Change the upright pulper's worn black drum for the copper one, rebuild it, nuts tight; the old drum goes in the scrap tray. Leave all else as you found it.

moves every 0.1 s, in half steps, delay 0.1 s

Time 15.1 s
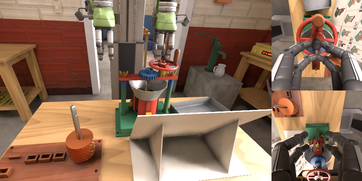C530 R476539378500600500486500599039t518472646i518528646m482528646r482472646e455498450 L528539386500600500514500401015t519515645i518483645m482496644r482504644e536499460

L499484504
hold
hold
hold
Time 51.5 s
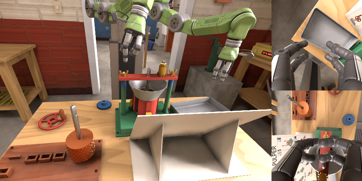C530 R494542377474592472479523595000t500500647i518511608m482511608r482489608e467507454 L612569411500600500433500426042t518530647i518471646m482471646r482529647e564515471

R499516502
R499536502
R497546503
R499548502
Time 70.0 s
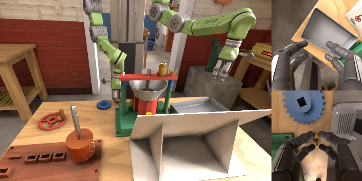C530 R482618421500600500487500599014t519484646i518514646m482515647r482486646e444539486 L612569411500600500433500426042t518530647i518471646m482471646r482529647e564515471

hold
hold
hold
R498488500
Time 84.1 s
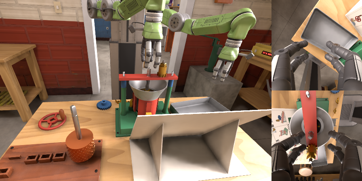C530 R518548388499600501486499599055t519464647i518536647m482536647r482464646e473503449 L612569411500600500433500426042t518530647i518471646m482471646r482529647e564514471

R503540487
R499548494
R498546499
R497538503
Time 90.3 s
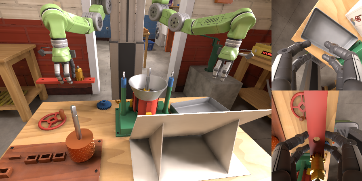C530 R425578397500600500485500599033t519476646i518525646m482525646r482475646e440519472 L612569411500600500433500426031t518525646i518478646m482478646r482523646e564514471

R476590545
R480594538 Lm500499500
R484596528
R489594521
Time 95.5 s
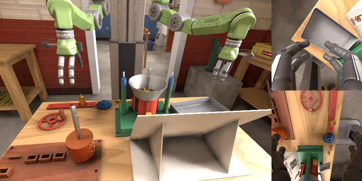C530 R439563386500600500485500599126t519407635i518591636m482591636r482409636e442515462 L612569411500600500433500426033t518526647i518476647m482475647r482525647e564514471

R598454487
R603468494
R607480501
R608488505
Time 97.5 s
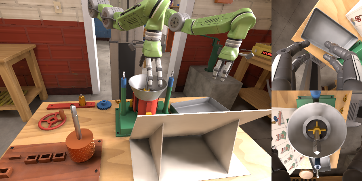C530 R519564385499600500486500599126t519399627i518602629m482602629r482398629e473513446 L612569411500600500433500426033t518526647i518476647m482475647r482525647e564514471

R499538502
R496520501
R496506501
hold
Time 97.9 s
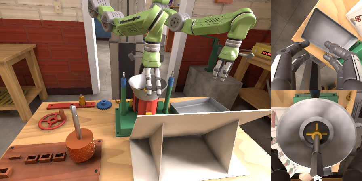C530 R519572385500600500486500599126t519399627i518602629m482602629r482398629e473516447 L612569411500600500433500426033t518526647i518476647m482475647r482525647e564514471

R499498502
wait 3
R496496501
hold
hold
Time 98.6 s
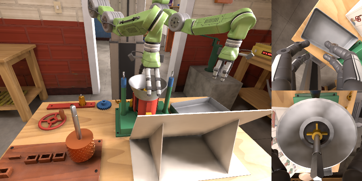C530 R519572385500600500486500599126t519399627i518602629m482602629r482398629e473516447 L612569411500600500433500426033t518526647i518476647m482475647r482525647e564514471

hold
Rt500505503i500494503m500494503r500506503
Rt500505503
Rt500504503i500495503r500505503
Rt500504504i500494503m500494503r500506503
Ri500495503m500495503r500505503
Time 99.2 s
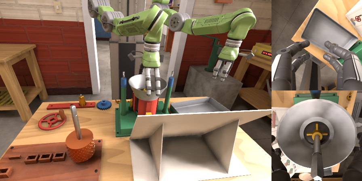C530 R518572385500600500486500599126t519404630i518595633m482595633r482405633e473516447 L612569411500600500433500426033t518526647i518476647m482475647r482525647e564514471

Rt500504504i500495504m500495504r500505504
Rt500505504i500495504m500495504r500505504
Rt500505504i500499500m500499500r500506504
Rt500505504i500500499r500501500
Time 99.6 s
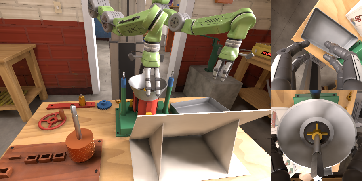C530 R518572385500600500486500599126t519409635i518591636m482591636r482409636e473516447 L612569411500600500433500426033t518526647i518476647m482475647r482525647e564514471

Rt500502501i500495503m500495503r500505503
Rt500505503i500486508m500486508r500513507
Rt500510505i500477511m500478511r500520510
R497494503t500512505i500476510m500476510r500523509
R499482502m500478509
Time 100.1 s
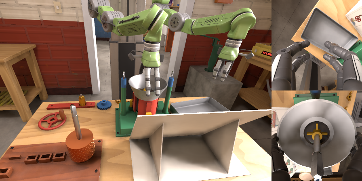C530 R518571385500600500486500599126t519411637i518589637m482589637r482411637e473516447 L612569411500600500433500426033t518526647i518476647m482475647r482525647e564514471

R498462500i500479509
R499440502r500523510
R497422503m500480509
R499408502
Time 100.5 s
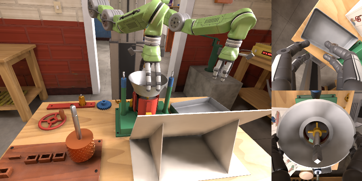C530 R518564385500600500486500599126t519412637i518588638m482587638r482411637e473514447 L612569411500600500433500426033t518526647i518476647m482475647r482525647e564514471

R499406502
R499412502
R498424500
R498436500
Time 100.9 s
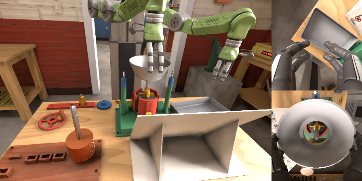C530 R518546385500600500486500599126t519412637i518588638m482588638r482411637e474504445 L612569411500600500433500426033t518526647i518476647m482475647r482525647e564514471

R499456502e503460495 Le501502498
R499478502
R497494503
hold
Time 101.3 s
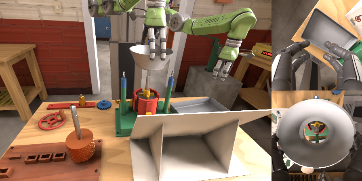C530 R519536385500600500486500599126t519412637i518588638m482588638r482411637e475496445 L612569411500600500433500426033t518526647i518476647m482475647r482525647e564514471

hold
R477498497
R454498495t499512506i500480509m500481508r500524510
R428498490
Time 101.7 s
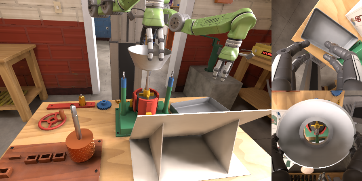C530 R516537384500600500486500599126t519412637i518588638m482588638r482411637e474496445 L612569411500600500433500426033t518526647i518476647m482475647r482525647e564514471

R411498488
R400500487
R396500486
R395500484
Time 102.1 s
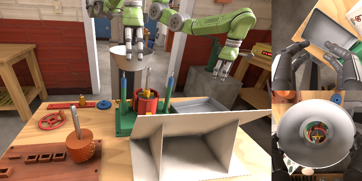C530 R497537381500600500486500599126t519412637i518588637m482588638r482411637e464498447 L612569411500600500433500426033t518526647i518476647m482475647r482525647e564514471

R397500483
R398506485
R398514485
R403528488r500525511
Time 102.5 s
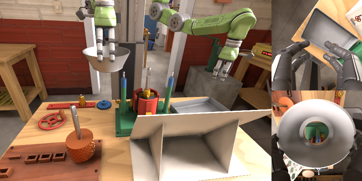C530 R475538377500600500486500599126t519412637i518588637m482588638r482411637e455498448 L612569411500600500433500426033t518526647i518476647m482475647r482525647e564514471

R409544491
R424564493
R442582497
R463592500
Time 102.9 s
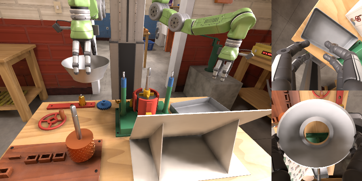C530 R457550375500600500486500599126t519412637i518588637m482588638r482412637e448504449 L612569411500600500433500426033t518526647i518476647m482475647r482525647e564514471

R479598505
R489602507
R496602507e498542511
R496602507e500534508
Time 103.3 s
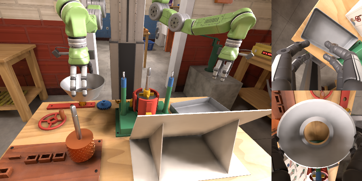C530 R452572375500600501486499599126t519412637i518588637m482588638r482412637e446515452 L612569411500600500433500426033t518526647i518476647m482475647r482525647e564514471

R495602505
R497600505
R501596504
R501584504
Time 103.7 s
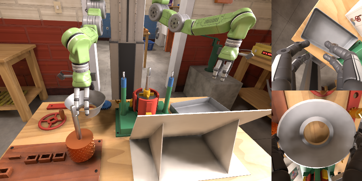C530 R451594376500600501486499599126t519412637i518588637m482588637r482412637e446523452 L612569411500600500433500426033t518526647i518476647m482475647r482525647e564515471

R500570502
R500552502
R500534502
R500516502
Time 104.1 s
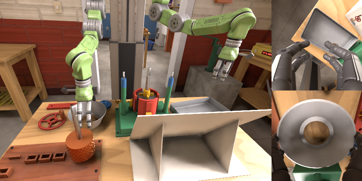C530 R451609376500600501486499599126t519412637i518588637m482588637r482412637e446527451 L612569411500600500433500426033t518526647i518476647m482475647r482525647e564515471

hold
hold
hold
R500502502t500508504i500484507m500485507r500519508
Rt500503502i500495503m500495503r500506504
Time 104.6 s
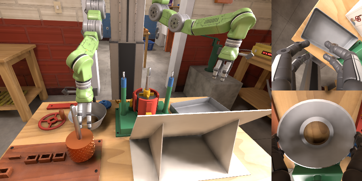C530 R452610376500600500486500599126t519412637i518589637m482588637r482412637e446527451 L612569411500600500433500426033t518526647i518476647m482475647r482525647e564515471

Rt500499500i500501500m500501500r500499500
Rt500499499i500501499m500501499r500499499
Rt500499499i500501499m500501499r500499499
Rt500498497i500502498m500502498r500499498
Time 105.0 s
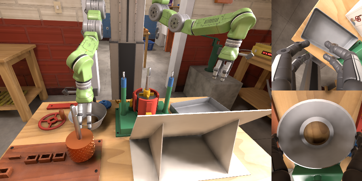C530 R452610376500600500486500599126t519410636i518591636m482591636r482409636e446527450 L612569411500600500433500426033t518526647i518476647m482475647r482525647e564515471

Rt500494495i500507496m500507496r500494496
Rt500489491i500511493m500511493r500488492
Rt500491493r500490494
hold
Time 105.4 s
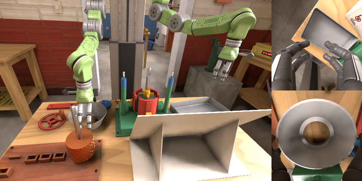C530 R452610376500600500486500599126t519402629i518600630m482599631r482401631e446528451 L612569411500600500433500426033t518526647i518476647m482475647r482525647e564515471

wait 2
R499496502
R499484502
R498468500
R500454500
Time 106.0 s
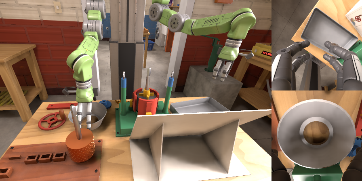C530 R452609376500600500486500599126t519400627i518602629m482602629r482397628e446527451 L612569411500600500433500426033t518526647i518476647m482475647r482525647e564515471

R499450502
R499466502
R499488502
hold
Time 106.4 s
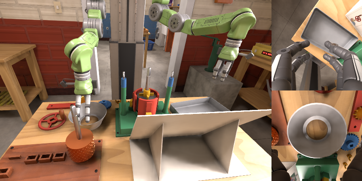C530 R452600376500600500486500599126t519400627i518602629m482602629r482397628e446526453 L612569411500600500433500426033t518526647i518476647m482475647r482525647e564515471

hold
hold
R501472506498498500500t500503502i500497502m500497502r500504502
R506446515497494503500t500509508i500490506m500490506r500510506
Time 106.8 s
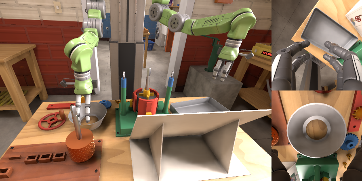C530 R452600376500600500486500599126t519400627i518602629m482602629r482397628e446525452 L612569411500600500433500426033t518526647i518476647m482475647r482525647e564515471

R516438533492486508500t500512510i500487508m500487508r500513508
R526446549489480513500t500512509i500487508m500487508r500513508
R533456560487476515500t500512509i500489508m500489508r500512508
R536462565485472516500t500510507i500488508m500488508r500512508
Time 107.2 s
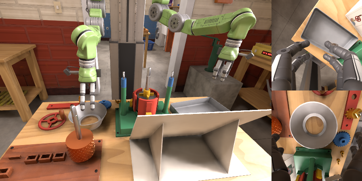C530 R455588382495600494477505597126t519411637i518590637m482589637r482411637e447525463 L612569411500600500433500426033t518526647i518476647m482475647r482525647e564515471

R536464567484470518500t500510506i500488507m500488507r500510507
R536466565484472518500t500510504i500487505m500487505r500511505
R537466563485472516500t500508503i500488503m500488503r500512503
R537466563485470516500t500505501i500490501m500490501r500511501
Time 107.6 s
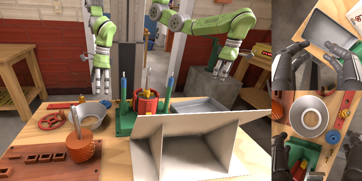C530 R463580395485597479456512589126t519425645i518575645m482575645r482424645e446525481 L612569411500600500433500426033t518526647i518476647m482475647r482525647e564515471

R541470554484470518500t500504500i500489500m500489500r500511500
R547474542484472518500t500505500i500488500m500488500r500512500
R554478530485472516500t500508500i500488500m500488500r500512500
R558480519485472516500t500510500i500487500m500488500r500512500
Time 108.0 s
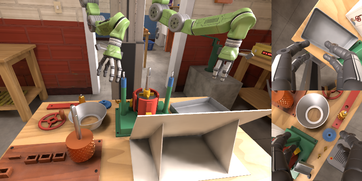C530 R472573406478591464436515576112t519432647i518560646m482560647r482439647e440524491 L612569411500600500433500426033t518526647i518476647m482475647r482525647e564515471

R563484506483472516500t500510500i500487500m500488500r500512500
R569488496483472516500t500509500i500487500m500488500r500512500
R575490488483470516500t500509500i500487500m500488500r500512500
R576490484483470516500t500509500i500488500m500488500r500512500e533500476
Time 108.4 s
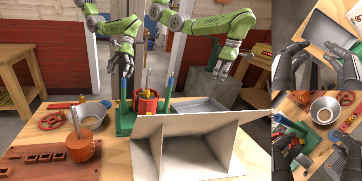C530 R486570407477582448420514559084t519445647i518545646m482546647r482454646e441524489 L612569411500600500433500426033t518526647i518476647m482475647r482525647e564515471

R574490483483472516500t500510500i500488500m500488500r500512500e536498477
R574490483483472516500t500510500i500495500m500495500r500505500
R574490483483470516500t500510500i500496500m500495500r500505500
R572492481485470514500t500511500i500498500r500504500
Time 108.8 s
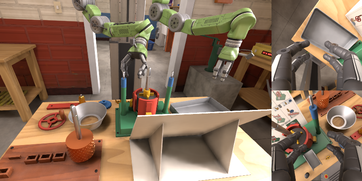C530 R503567403479572434408509539059t519457647i518532646m482533647r482467647e449524484 L612569411500600500433500426033t518526647i518476647m482475647r482525647e564515471

R560498478486476511500t500501500i500497500r500503500
R546506471488480511500t500505499i500490498m500489498r500510498
R529516464491484506500t500505500i500499500m500499500r500501500
R515524459495490503500t500505500
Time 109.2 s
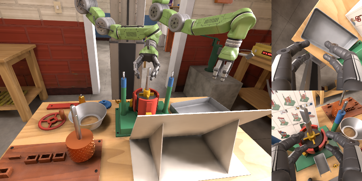C530 R517567397485563424402501521047t519464647i518528646m482528646r482472646e457525480 L612569411500600500433500426033t518526647i518476647m482475647r482525647e564515471

R502530456t500501500i500501500m500501500r500499500
R494530456498496500500t500502500i500502500m500502500r500498500
R491528463
R491524471
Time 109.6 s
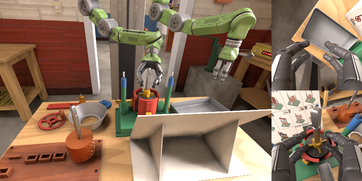C530 R519573388487560421401500516042t519469647i518527646m482528646r482472646e461527477 L612569411500600500433500426033t518526647i518476647m482475647r482525647e564515471

R492514483
hold
hold
hold
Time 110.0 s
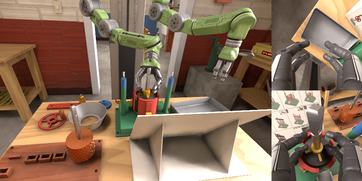C530 R518576383488560421401500515042t519471647i518529646m482529646r482471646e462528475 L612569411500600500433500426033t518526647i518476647m482475647r482525647e564515471

hold
Rm500496501r500504501
Rm500497501r500503501
Rm500496501r500504501
Rm500497501r500505500
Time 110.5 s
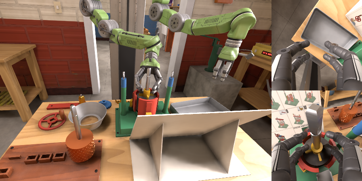C530 R518576383488560421401500515042t519471647i518529646m482527647r482473647e462528475 L612569411500600500433500426033t518526647i518476647m482475647r482525647e564515471

Rm500497501r500505500
Rm500496501r500505500
Rm500495500r500505500
Rr500506500
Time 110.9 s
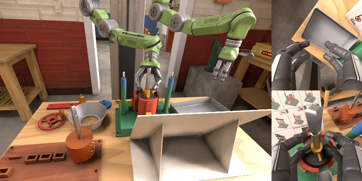C530 R518576383488560421401500515042t519471647i518529646m482525648r482478647e462528475 L612569411500600500433500426033t518526647i518476647m482475647r482525647e564515471

Rr500506499
Rr500508498
Rr500508498
hold
Rr500508498
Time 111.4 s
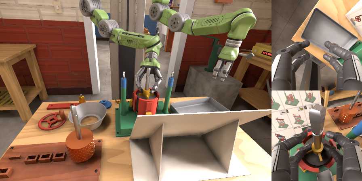C530 R518576383488560421401500515042t519471647i518529646m482523648r482482647e462528475 L612569411500600500433500426033t518526647i518476647m482475647r482525647e564515471

R499494502
R499484502
R498466500r500501499
R498446500
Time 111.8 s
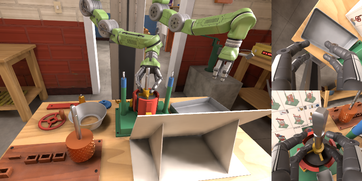C530 R518575383488560421401500515042t519471647i518529646m482524649r482483647e462527475 L612569411500600500433500426033t518526647i518476647m482475647r482525647e564515471

R499424502r500500499
R497410503
R498400500
R498402500
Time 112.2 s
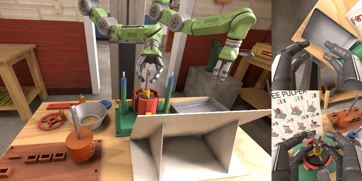C530 R518560384488560421401500515042t519471647i518529646m482521648r482484646e461524476 L612569411500600500433500426033t518526647i518476647m482475647r482525647e564515471

R498410500
R496424499500502500500
R490442494
R486458491
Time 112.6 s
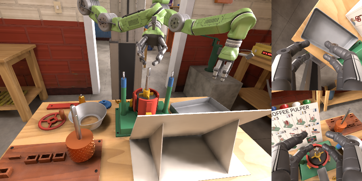C530 R518541383488560421401500515042t519471647i518529646m482521648r482483646e462519475 L612569411500600500433500426033t518526647i518476647m482475647r482525647e564515471

R478474485
R467486475
R454498462
R441504450
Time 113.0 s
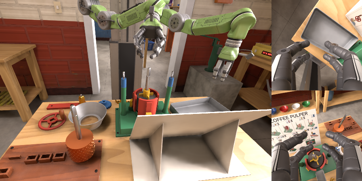C530 R514535379488560421401500516042t519471647i518529646m482521648r482483646e461517474 L612569411500600500433500426033t518526647i518476647m482475647r482525647e564515471

R429510441
R421512434
R420512432
R420510432e484500483
